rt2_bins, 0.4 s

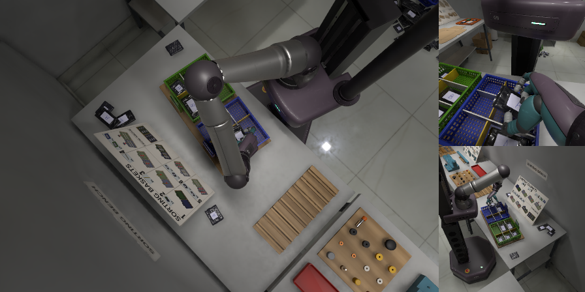R 306 91 879, 9 -57 -82, -99 -16 1, 30, tips 16 16 109, 16 77 109, 7 45 63, -10 43 56, -22 41 51. Base. Camera 473 262 1972, -7 -15 -99, -89 45 0

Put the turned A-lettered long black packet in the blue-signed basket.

0 128 128 94 128 128 128 215 128 128 128 128 128 128 128 128 128 128 128 128 128 128 128 128 128 128
